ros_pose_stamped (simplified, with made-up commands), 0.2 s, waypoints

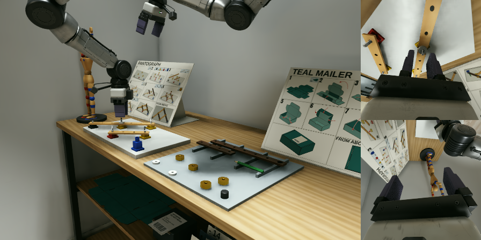R 494 237 396, 15 35 -93, -85 53 6, 94. L 398 349 80, 0 0 -100, 99 -11 0, 31. Camera -702 146 336, 97 -3 -25, -3 -100 -1
right_pose: {position: {x: 0.4941, y: 0.2370, z: 0.3964}, orientation: {x: -0.471, y: 0.861, z: 0.119, w: 0.150}}
right_gripper: {position: 0.0940}
left_pose: {position: {x: 0.3982, y: 0.3487, z: 0.0804}, orientation: {x: -0.745, y: -0.667, z: -0.003, w: 0.000}}
left_gripper: {position: 0.0308}

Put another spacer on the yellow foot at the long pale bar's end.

right_pose: {position: {x: 0.4937, y: 0.2369, z: 0.3962}, orientation: {x: -0.471, y: 0.861, z: 0.119, w: 0.150}}
left_pose: {position: {x: 0.3728, y: 0.3375, z: 0.0964}, orientation: {x: -0.745, y: -0.667, z: -0.002, w: 0.001}}
